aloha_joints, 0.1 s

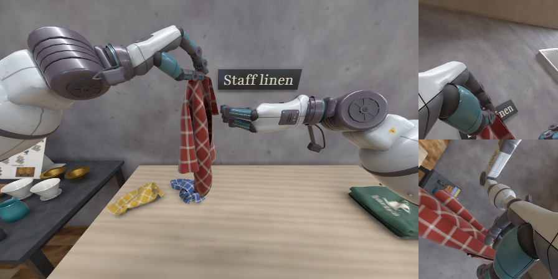R joints 82 59 -34 127 -61 35 70, 611 -73 1394, 79 62 0, -62 79 0, 39, tips 21 28 154, 30 88 155, 6 88 154. L joints 110 57 -54 129 49 -33 53, 622 27 1498, 59 -65 -47, -32 35 -88, 0, tips 22 -54 151, 29 -70 155, 6 -66 153. Torso joints 482. Base. Head 0 23. Camera 207 0 1481, 92 0 -39, 0 -100 0
[1.915, 0.994, -0.944, 2.249, 0.856, -0.568, 0.928, 0.00, 0.022, -0.054, 0.151, 0.029, -0.070, 0.155, 0.006, -0.066, 0.153, 1.429, 1.028, -0.587, 2.215, -1.065, 0.608, 1.222, 0.33, 0.021, 0.028, 0.154, 0.030, 0.088, 0.155, 0.006, 0.088, 0.154, 0.482, 0.000, 0.000, 0.000, 0.000, 0.401]

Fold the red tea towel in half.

[1.914, 0.994, -0.944, 2.249, 0.855, -0.568, 0.928, 0.00, 0.026, -0.085, 0.135, 0.029, -0.044, 0.143, 0.007, -0.056, 0.148, 1.429, 1.028, -0.587, 2.215, -1.065, 0.608, 1.222, 0.33, 0.022, 0.027, 0.153, 0.029, 0.088, 0.154, 0.006, 0.088, 0.154, 0.482, 0.000, 0.000, 0.000, 0.000, 0.402]
